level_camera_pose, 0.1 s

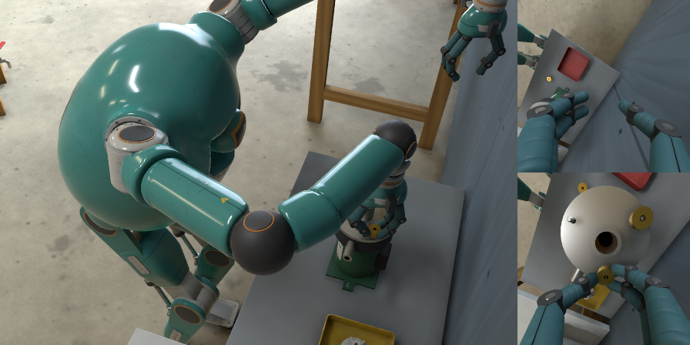R 231 910 705, 0 100 -1, 98 0 22, 12, tips 0 -15 144, 12 17 146, -12 12 145. L 429 723 970, 0 100 0, 98 0 17, 41, tips 0 30 145, 12 -29 146, -12 -29 146. Base. Camera 1098, 1 73 69, 100 -1 0
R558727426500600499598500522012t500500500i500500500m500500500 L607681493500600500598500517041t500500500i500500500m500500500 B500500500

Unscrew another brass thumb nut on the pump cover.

R558727427500600499590500543000t500519491i500479492m500489495 L607681493500600500598500517042
